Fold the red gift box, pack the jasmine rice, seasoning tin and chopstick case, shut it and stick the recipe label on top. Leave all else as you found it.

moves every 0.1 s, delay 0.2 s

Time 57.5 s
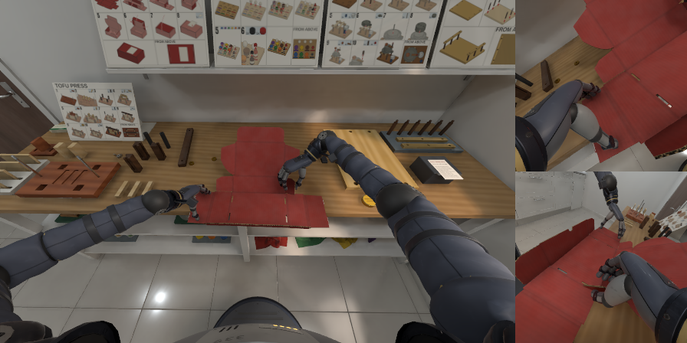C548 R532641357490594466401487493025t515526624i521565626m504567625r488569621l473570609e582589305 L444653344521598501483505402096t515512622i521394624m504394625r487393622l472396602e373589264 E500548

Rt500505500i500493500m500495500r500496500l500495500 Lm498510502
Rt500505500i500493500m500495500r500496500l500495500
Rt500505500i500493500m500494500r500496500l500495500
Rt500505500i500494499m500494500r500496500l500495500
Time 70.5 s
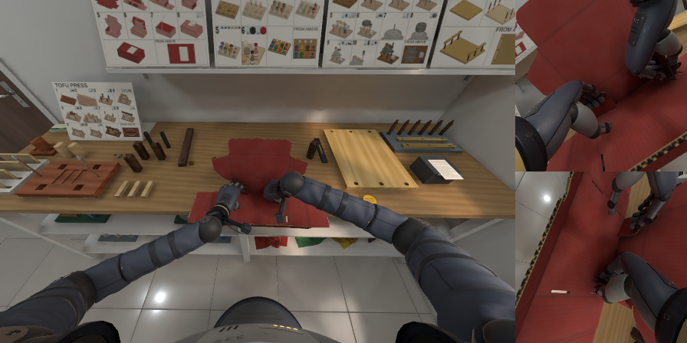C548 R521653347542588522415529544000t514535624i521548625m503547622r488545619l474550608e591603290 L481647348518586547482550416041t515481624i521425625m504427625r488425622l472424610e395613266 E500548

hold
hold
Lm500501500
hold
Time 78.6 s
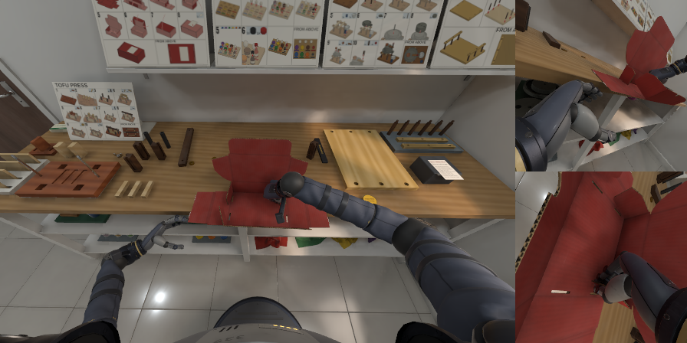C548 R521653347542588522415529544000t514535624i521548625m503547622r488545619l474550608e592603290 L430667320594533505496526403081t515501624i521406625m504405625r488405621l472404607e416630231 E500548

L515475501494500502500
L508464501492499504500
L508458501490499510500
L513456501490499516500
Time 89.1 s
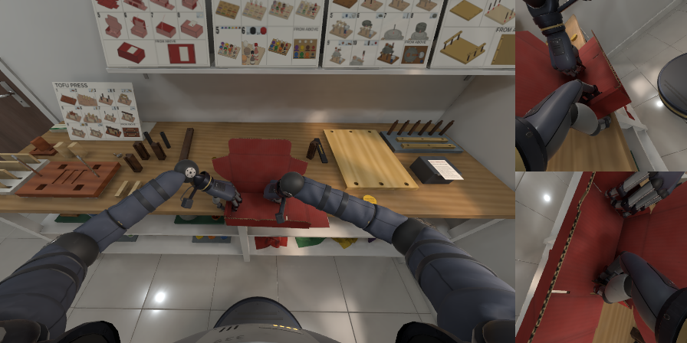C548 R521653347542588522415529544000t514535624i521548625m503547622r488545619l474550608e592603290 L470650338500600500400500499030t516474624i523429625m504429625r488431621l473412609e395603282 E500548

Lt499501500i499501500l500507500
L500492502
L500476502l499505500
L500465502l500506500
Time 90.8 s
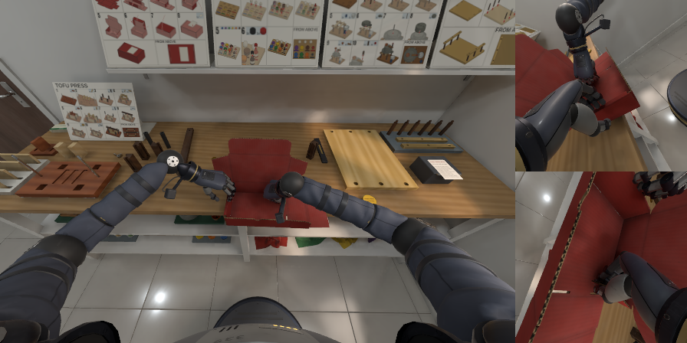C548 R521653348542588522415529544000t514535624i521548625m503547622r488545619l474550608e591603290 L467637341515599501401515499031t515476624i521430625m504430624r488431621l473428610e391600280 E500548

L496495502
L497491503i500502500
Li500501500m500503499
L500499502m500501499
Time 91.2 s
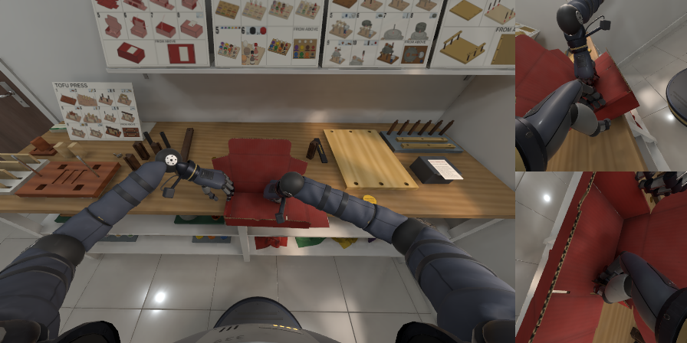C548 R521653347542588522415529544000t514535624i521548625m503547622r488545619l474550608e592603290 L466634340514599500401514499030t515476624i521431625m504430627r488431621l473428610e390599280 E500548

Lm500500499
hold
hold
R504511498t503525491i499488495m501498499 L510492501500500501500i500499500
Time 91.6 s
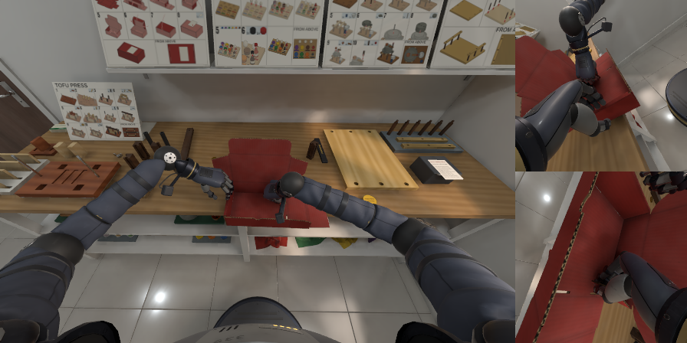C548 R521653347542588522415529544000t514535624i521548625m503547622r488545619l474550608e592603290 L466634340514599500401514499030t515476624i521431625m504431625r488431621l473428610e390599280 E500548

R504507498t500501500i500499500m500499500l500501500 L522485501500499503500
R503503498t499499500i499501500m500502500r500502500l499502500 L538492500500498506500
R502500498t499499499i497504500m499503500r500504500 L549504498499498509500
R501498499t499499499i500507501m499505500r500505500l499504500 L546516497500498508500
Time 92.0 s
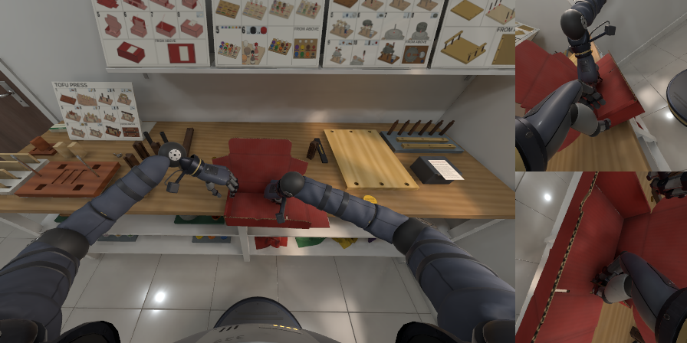C548 R522652346543588521415531544001t515531625i522547625m504547622r488545619l474551608e592602289 L475630340509600500400509498030t515476624i521431625m504431625r488431621l473428610e395598285 E500548

Rt499496499i501516501m499510501r500509500l499510500 L535526498500498506500
Rt500487499i500526499m500518502r499519502l499515501 L518537498
R499497500t500485500i499529497m500516503r499523503l499517501 L505543499
R499484500t501490500i499527496m501515502l499513501 L499540500
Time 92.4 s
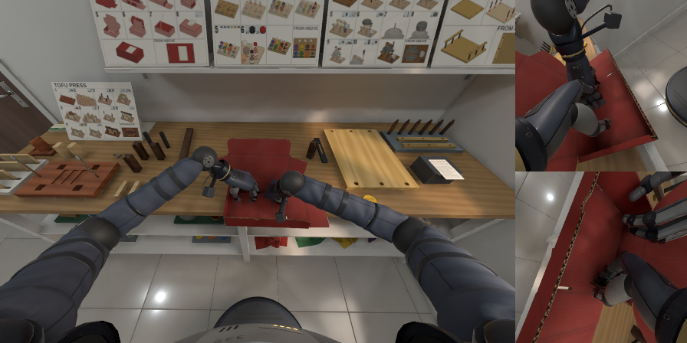C548 R522652346544588520416532543018t514526624i522558625m502559623r488557619l473561609e591602290 L489640339500600499400500495030t515476624i521430625m504431625r488431621l473428610e406603290 E500548

R500469501t500497500i499519497r500509501l499509500 L500532500
R501461501i500501501l500508500 L500523500
R503462500499503501500i500492504l500505500 L500517500
R515477500497514509500t500503500i501493503l500501500 L499516499
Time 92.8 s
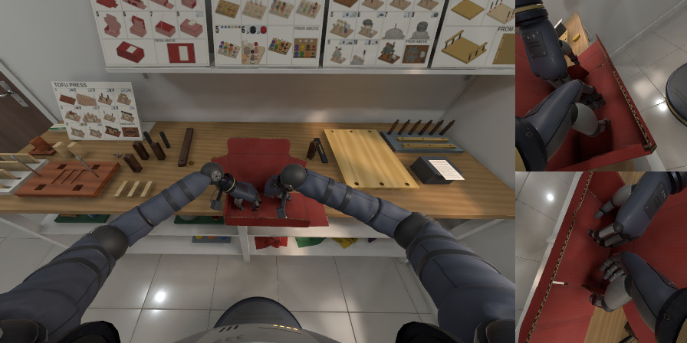C548 R522640346544587520416532543048t515516624i520585622m503573625r487574622l472576609e592598292 L490653339501600500400500495031t516476624i521431625m504431625r488431621l473428610e408607287 E500548

R529492501495526517500i500495501
R536500502494532520500i500500501e532504471 Lt500497500i500501500m500501500
R536501502494534521500t501508499i500497500m501498500e530503470 Lt500492499i500504500m500502500
R533501501494534521500t501516497i500493499m501496499 Lt501486497i500506499m500503499
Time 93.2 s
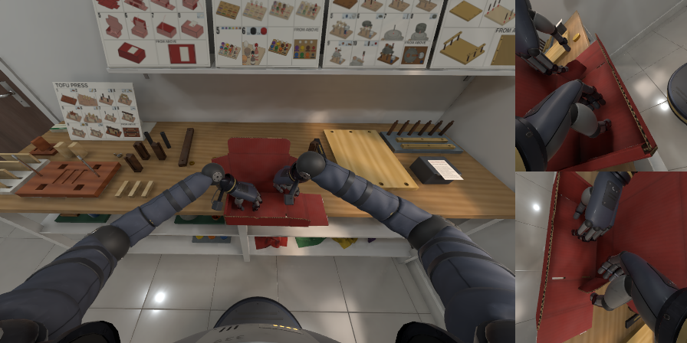C548 R532634345529596503429519567042t515519624i521577625m503574625r487574622l473577609e601598286 L490653340500600500400500495031t515478624i521432625m504432625r488431621l473428610e409607288 E500548

R531501502494533521500t501519496i500490498m500496499 Lt501484497i500506499
R529503502494533521500t499493502i500500501m500503501 Lt501486497
R526508502494531520500t499486503i500504501 Lt500493499i500504499m500499500
R514520500496522514500 Lt500501501i500500501
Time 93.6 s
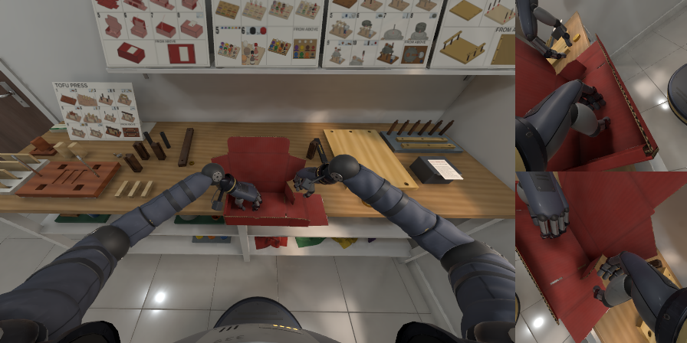C548 R544634344494599489466508594022t516533622i521570624m504571624r487574622l472577609e612599272 L491653340502600500400502495017t516466622i521435624m504435624r488431621l473428610e409607288 E500548

R500531499498512507500m500501500 Lt499504502m500497501
R488533497500505503500 L494514499t499506502i500498501
R482528494502501500500 Lt499507502
R477518489507500499500 Lt499508502i500497501m500498501
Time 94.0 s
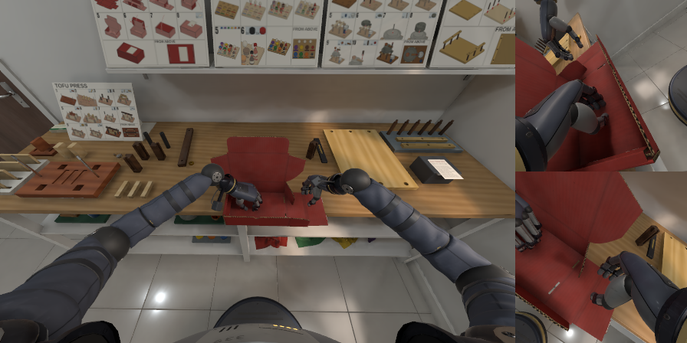C548 R545644343477597489486508599040t515519625i521574625m504574625r487574622l472577609e612604264 L491654340502600500400502495016t516465622i521435624m504433624r488431621l473428610e408608287 E500548

R473508487513500499500 Lt499509502
R469502491518500499500
R467499497521501498500
R468499505524502497500 Lt499509502
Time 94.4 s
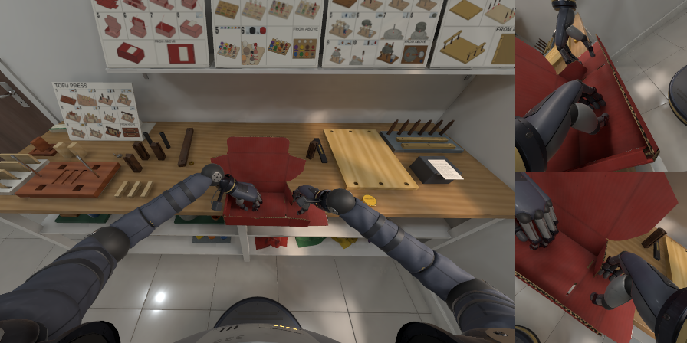C548 R534649339478597506487491599040t515519625i521574625m504574625r487574622l472577609e607612257 L490654340502600500400502495016t516465622i521435624m504433624r488431621l473428610e408608287 E500548

R470498512526502496500
R474499518526503496500 Li500497501
R479499522523503497500
R488500516513502498500e480511495 Lt499509502m500498501
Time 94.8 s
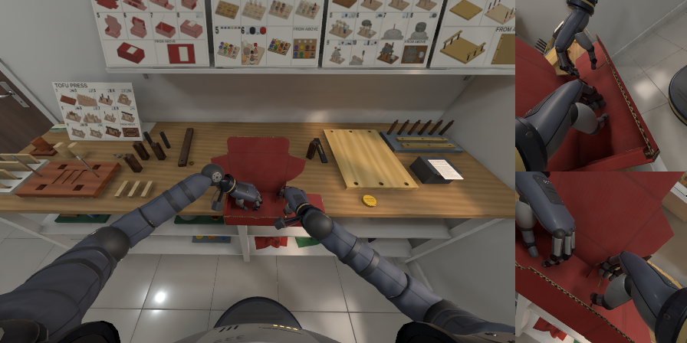C548 R522647344484589542488456589040t515519625i521574625m504574625r487574622l472577609e593624249 L491654340502600500400502495017t516466622i521435624m504433624r488431621l473428610e408608287 E500548

R496501507
R500501503501500499500
hold
hold
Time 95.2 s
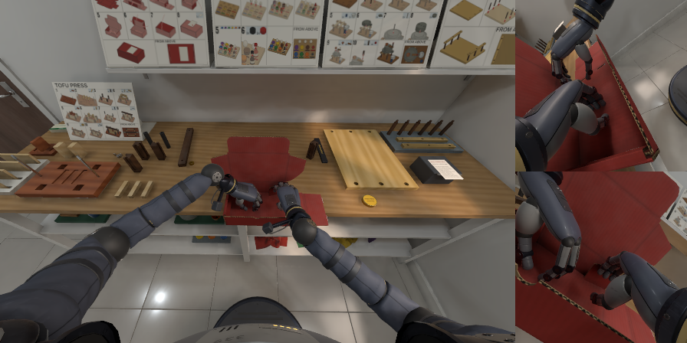C548 R519647348486584553489446583040t515519625i521574625m504573625r487574622l472577609e588627248 L491654340502600500400502495018t516466622i521435624m504433624r488431621l473428610e408608287 E500548

Rm500502501
R502499500498500500500
R511490491488498502500
R521479481478497504500
R527470476478495504500
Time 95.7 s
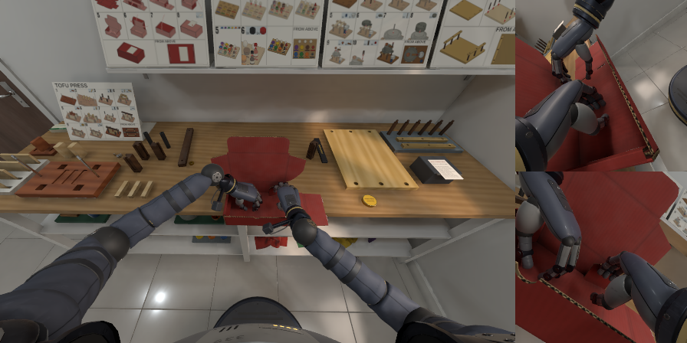C548 R520646347486585550489448585040t515519625i521574625m504574626r487574622l472577609e592625249 L491654340502600500400502495018t516466622i521434624m504433624r488431621l473428610e408608287 E500548

R528467475485494504500m500500499
R527474468493496504500m500499499
R526485459498499503500e542467467
R524497454502501502500e535469454
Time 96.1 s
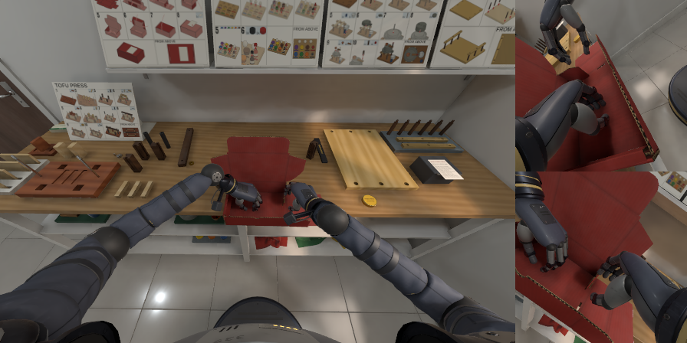C548 R531634335477594526485470594041t515519625i521574625m504575625r487575622l472577609e610611249 L490654339502600500400502495018t516467622i521434624m504433624r488431621l473428610e408608287 E500548

R520506457504501501500
R511521476503501500500
R503534499
R499536515
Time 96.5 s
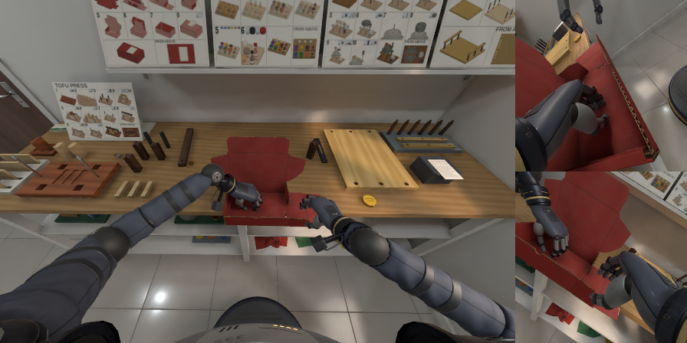C548 R540633317475592530487466593040t515519625i521574625m504574625r487575622l472577609e621601231 L490654340502600500400502495018t516467622i521434624m504433624r488431621l473428610e408608288 E500548

R500530522499500500500
R501517528496500500500
R501506532493500499500
R495500535491500499500
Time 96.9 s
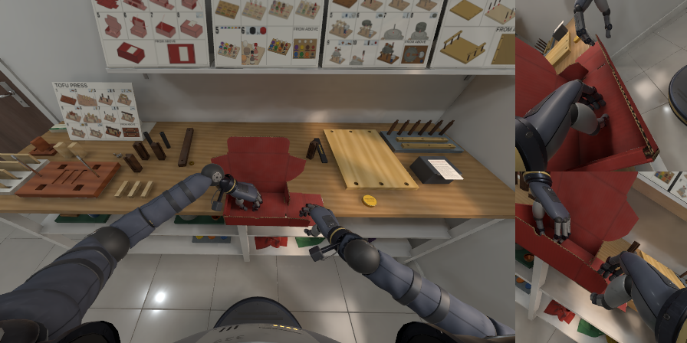C548 R541647322475592529487467594040t515519625i521574625m504574625r487575622l472577609e617607234 L491654340502600500400502495018t516467622i521434624m504433624r488431621l473428610e408608287 E500548

R488499533490500498500
R481499528488500498500
R475500523486500498500t501502499
R470499516485500497500e471508545
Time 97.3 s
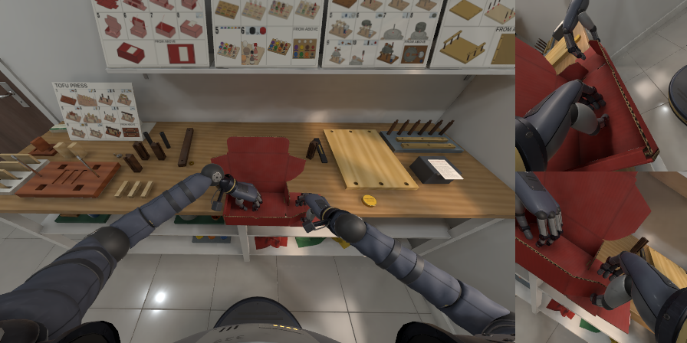C548 R538647335477596517487480597042t514518625i521574625m504574625r487575622l472577609e611610252 L490654340502600500400502495018t516467622i521434624m504433624r488431621l473428610e408608287 E500548

R467498509485500495500t502502500e468507543
R467497501486500493500t502502500e466506538
R468497494487499491500t503502500
R471497487489499490500t503501500
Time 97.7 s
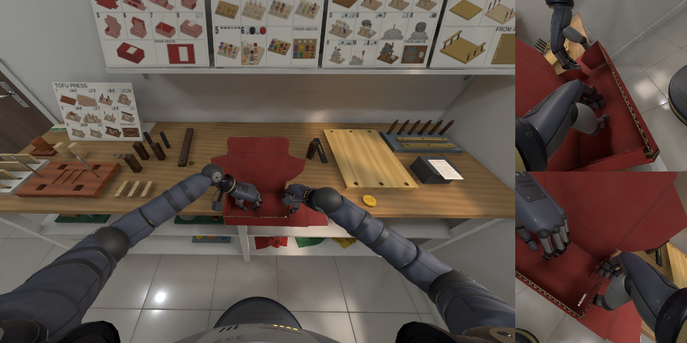C548 R526647340483598495487503599040t514519624i521574625m504574625r487575622l472577609e598613270 L490653340502600500400502495018t516467622i521435624m504433624r488431621l473428610e408607287 E500548

R476498484490499491500
R486499489494499494500
R497499499498500498500
R509491510503501504500t501497501
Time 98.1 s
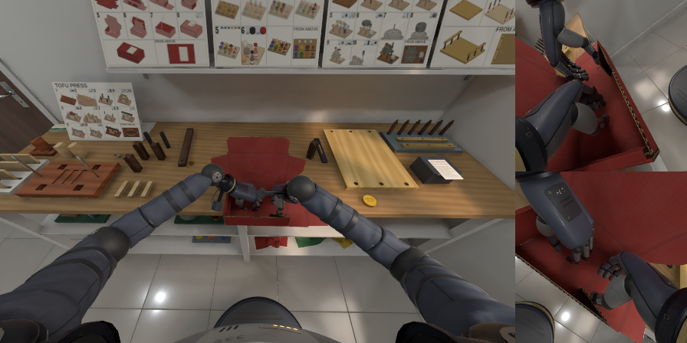C548 R515645334495598480486520597037t516522624i521574625m504574625r487575622l472577609e587615279 L491654340502600500400502495018t516467622i521434624m504433624r488431621l473428610e408608287 E500548

R517482518507501507500
R513486514506501505500t500497501
R504496506
Rt500498500
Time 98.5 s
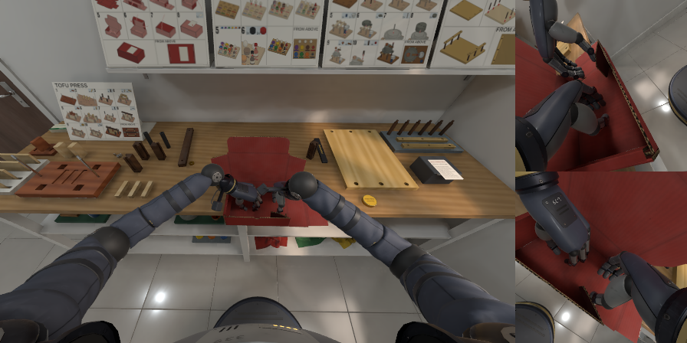C548 R519640338490598485487513598039t516520625i521574625m504574625r487575622l472577609e592613278 L490654340502600500400502495018t516467622i521435624m504433624r488431621l473428610e408608287 E500548

R499501502500500500500
R500501502t499499499
hold
Re491510493
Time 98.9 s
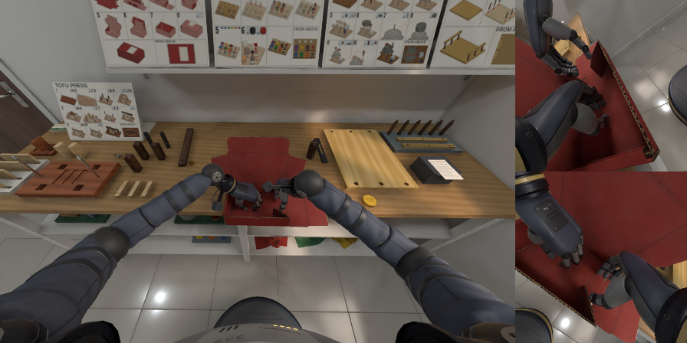C548 R520639338489599487487512598041t516518625i521574625m504574625r487575622l472577609e592613277 L491654340502600500400502495018t516467622i521435624m504433624r488431621l473428610e408608287 E500548

R499501502e480520486
Rt500500501e473524482
Rm500501501e470523482
Re468521482
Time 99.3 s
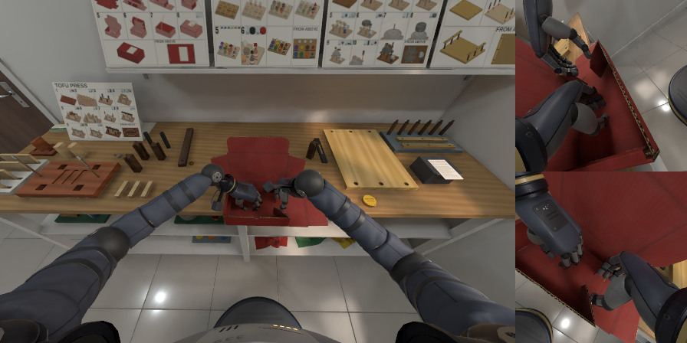C548 R520639338489598487487512598041t515518624i521574625m504574625r487575622l472577609e585619272 L490654340502600500400502495018t516467622i521435624m504433624r488431621l473428610e408608287 E500548

Re469518484
Rt501501500
hold
hold
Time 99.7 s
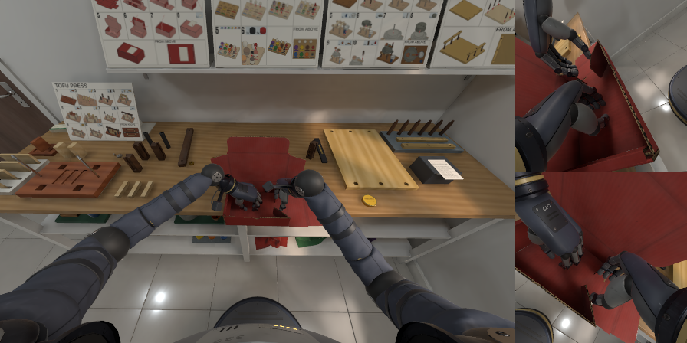C548 R520639338489598486487512598041t514519625i521574625m504574626r487575622l472577609e574626267 L491653340502600500400502495018t516467622i521435624m504433624r488431621l473428610e408608288 E500548

hold
Rt501500499
R503497500501500501500t501494499i500505500m499506499r500505500l500505500e501501496
R514483494504500503500t501484499i500514500m499516499r500514500l500513500e511501489
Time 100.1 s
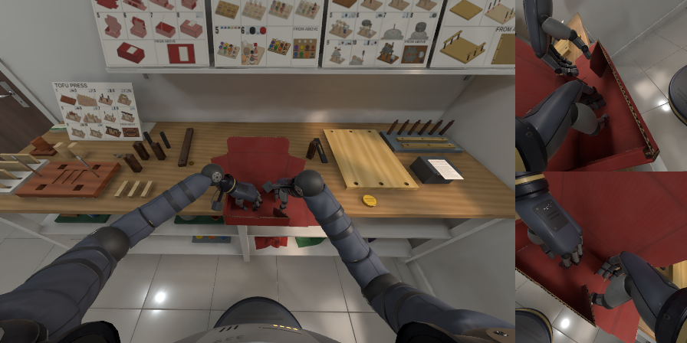C548 R520639338489599487487512598039t515520625i521574625m504574626r487575622l472577609e574626267 L490653340502600500400502495018t516467622i521434624m504433624r488431621l473428610e408608287 E500548

R527474487507500506500t501475499i500519500m500517500r500518500l500515498
R540478482508500510500m501514500r500514500
R548490479508501515500t500493500m501506500l500506498
R554506477506501520500t499502501
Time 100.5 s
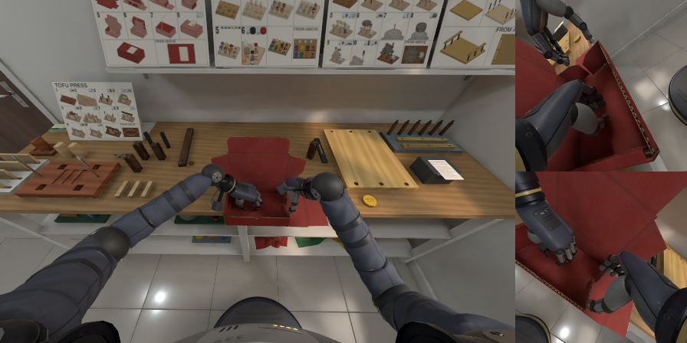C548 R530631333480598496486501599080t516497624i521593625m504592625r487592622l473590609e584627257 L491654340502600500400502495018t516467622i521434624m504433624r488431621l473428610e408608287 E500548

R557517477504502523500e533488416
R558521478504503524500e521483421
R557524478504503524500e511482433
R554528480504502525500e501487450
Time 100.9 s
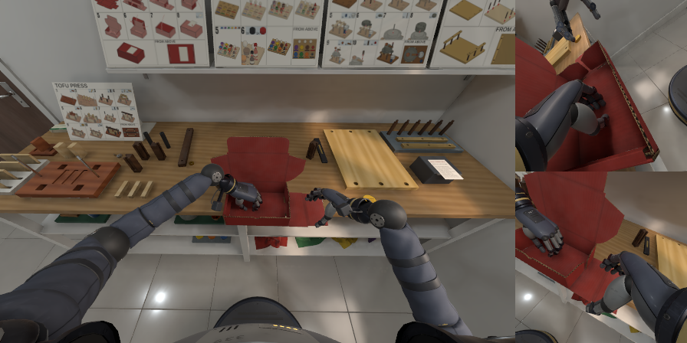C548 R553635323450587504490489599080t515499624i521594625m504594625r487594622l472595607e597622224 L490654340502600500400502495018t516467622i521435624m504433624r488431621l473428610e408608288 E500548

R548535485503502526500e488498472
R534544493503501527500e478512497
R519551499503499527500
R509551502503498524500
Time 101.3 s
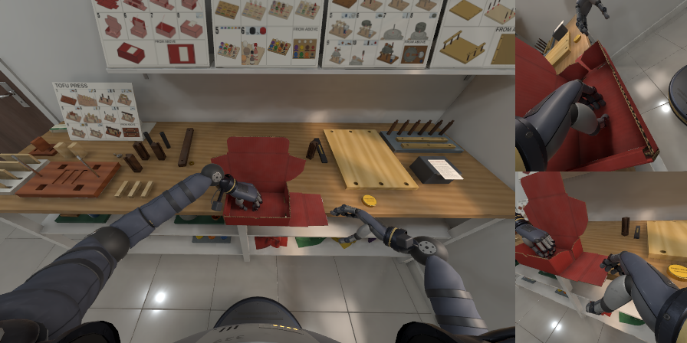C548 R572649315422561510498481598080t515499625i521594625m504594625r487594622l472595607e593621211 L490654340502600500400502495018t516467622i521435624m504433624r488431621l473428610e408608288 E500548

R505547503503498521500
R503531502501499514500
R501512502
R500503501499500500500
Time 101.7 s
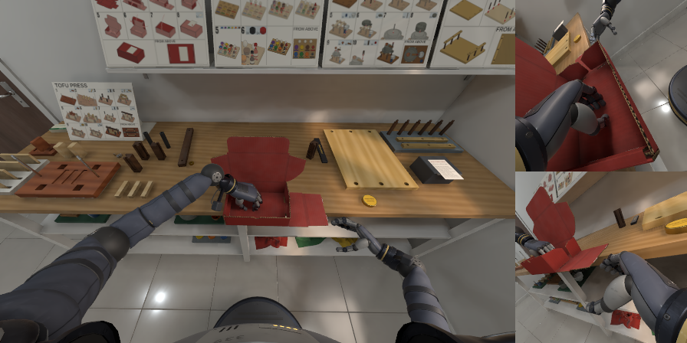C548 R574666316406534510503477597080t515499625i521594625m504594625r487594622l472595607e586628224 L490653339502600500400502495018t516467622i521435624m504433624r488431621l473428610e408607287 E500548

hold
R499501501
R488501502
R474500502
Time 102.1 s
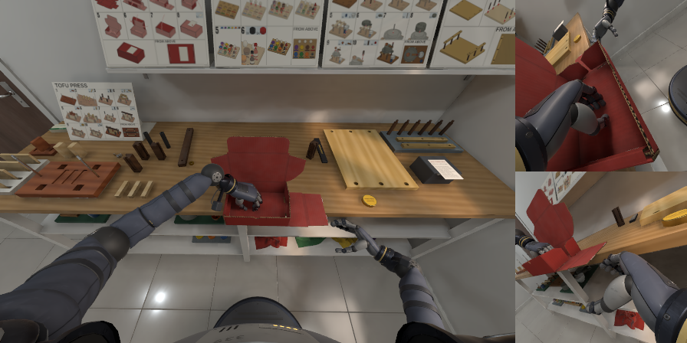C548 R575666316406534510503477597080t515499625i521594625m504594625r487594622l472595607e586628224 L490654340502600500400502495018t516467622i521435624m504433624r488431621l473428610e408608287 E500548

R468496502
R471491501498500500500
R481480501496500499500
R490469501494500498500
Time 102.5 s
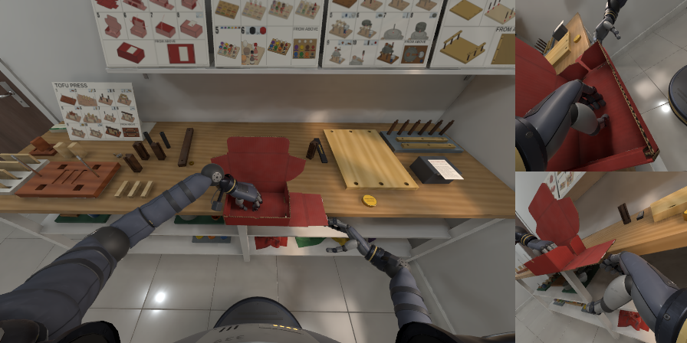C548 R563664316406534510503478598080t515499625i521594625m504594625r487594622l472595607e581629220 L491653340502600500400502495018t516467622i521434624m504433624r488431621l473428610e408608287 E500548

R492461502491501493500
R489457502489501487500
R484457503492499481500
R478460505495497477500i501501500
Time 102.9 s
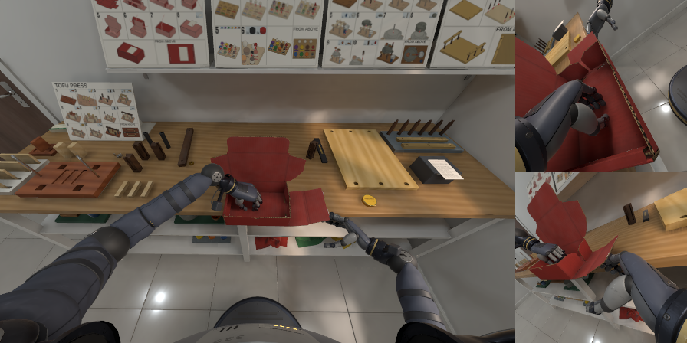C548 R559649316411545506502491600080t515499625i520594625m504594625r487594622l472595607e589624212 L490653340502600500400502495018t516467622i521435624m504433624r488431621l473428610e408608288 E500548

R474466506501494476500
R470473505506493477500
R466483502508505485500
R462492499508520495500e443524474
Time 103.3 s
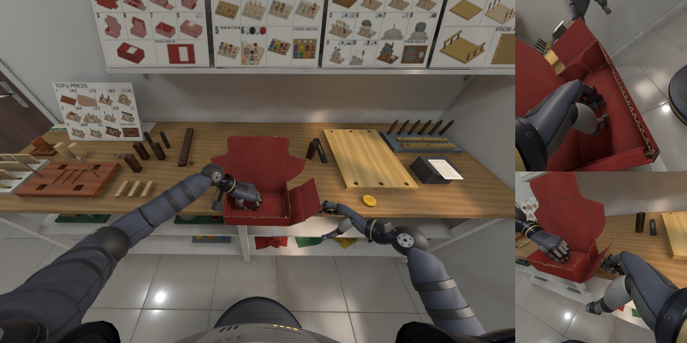C548 R549635317432573501492491599080t515499625i521594625m504594625r487594622l472595607e601617216 L490653340502600500400502495018t516467622i521435624m504433624r488431621l473428610e408608287 E500548

R463501499513520497500e426524464
R466509501517512493500e434513467
R474517505514510495500e449505474
R484522510508513501500i501500501e458502482
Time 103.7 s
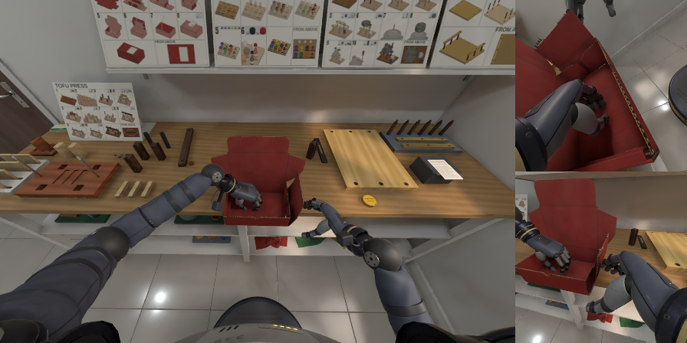C548 R535634317442576530513472595081t515499625i521595625m504594625r487594622l472595607e577626205 L491654340502600500400502495019t516467622i521434624m504433624r488431621l473428610e409608288 E500548

R490515516504513505500e464504495
R492504522502512505500i501499501e467507507
R494495521503509500500i501499500e472507511
R496490516504507494500e479505509
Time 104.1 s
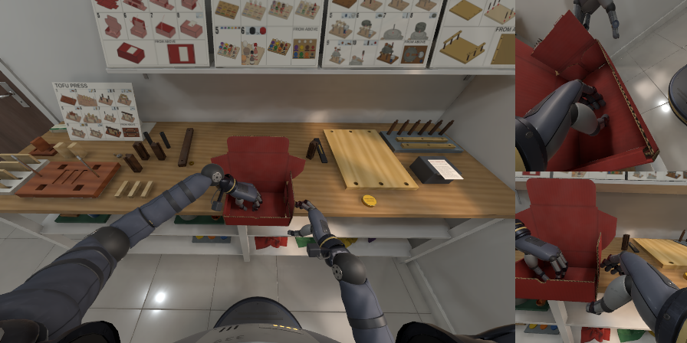C548 R530639324446570547532465588081t515499625i521595626m504594625r487594622l472595607e560627202 L490654340502600500400502495019t516467622i521434624m504433624r488431621l473428610e408608288 E500548

R497492509
R498497504501501498500i500500499
R500501502500500499500
hold
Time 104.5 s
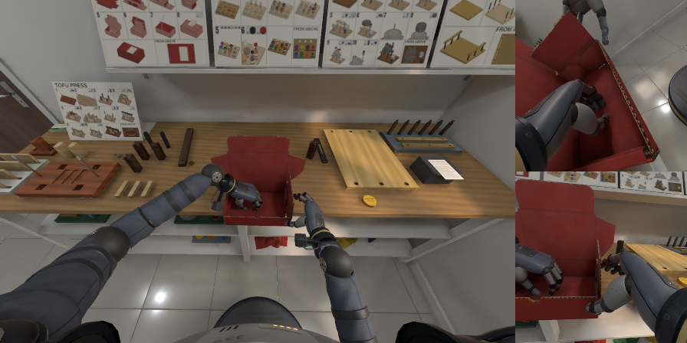C548 R529635328453570554535459584080t515499625i522594626m504594625r487594622l472595607e554629204 L490653340502600500400502495019t516467622i521434624m504433624r488431621l473428610e408607287 E500548

hold
R494500504497496490500e512504512
R490500506494493480500e523508525
R489501506493494475500e522509531
